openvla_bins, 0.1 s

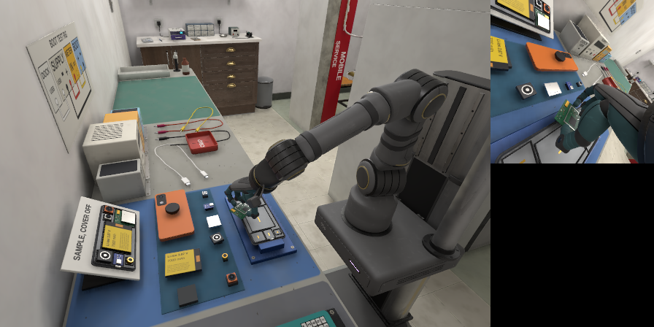R -9 116 667, -1 85 53, -71 -38 59, 25, tips 13 13 91, 14 64 92, 6 37 55. Base. Camera 503, 1 -84 -54

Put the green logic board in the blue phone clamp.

133 124 136 128 140 137 31 128 128 128 128 128 128 128 128 128 128 128 128
